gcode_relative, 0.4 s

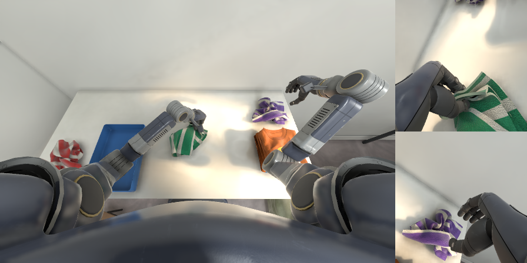R 499 -405 233, 15 0 -99, 99 -1 15, 47, tips 15 16 124, 21 77 126, 4 77 125, -12 78 122, -27 80 109. L 462 -6 39, -5 5 -100, -70 71 7, 7, tips 13 -30 125, 21 -50 126, 4 -54 126, -13 -51 122, -28 -52 110. Base. Head 0 62. Camera 98 -1 666, 47 0 -88, 0 -100 0

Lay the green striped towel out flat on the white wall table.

T1 G91 G1 X0.0 Y0.0 Z0.0 A0.0 B0.0 C0.0 S46.2
T2 G91 G1 X0.0 Y0.0 Z0.0 A0.0 B0.0 C0.0 S43.3
T2 M100 (thumb) -0.5 18.6 2.3
T2 M100 (index) 0.0 -20.8 -0.2
T2 M100 (middle) -0.3 -16.7 -0.9
T2 M100 (ring) 0.6 -14.7 -0.5
T2 M100 (little) 2.0 -16.9 -0.7
